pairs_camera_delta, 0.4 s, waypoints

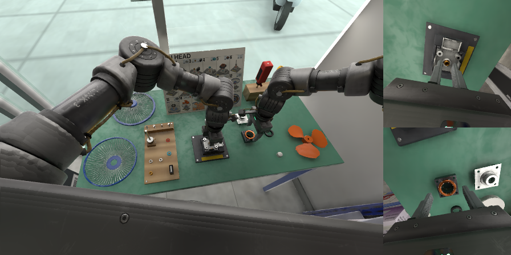R 283 17 729, 0 53 85, -15 -84 53, 72. L 87 60 704, 0 53 85, 15 84 -53, 23. Camera 696, 0 -53 -85

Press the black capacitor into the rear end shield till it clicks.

R: position x=+0 y=+0 z=+0 | L: position x=-26 y=+10 z=-16 rotation rx=+0.0 ry=-0.1 rz=+0.0 grip=+24
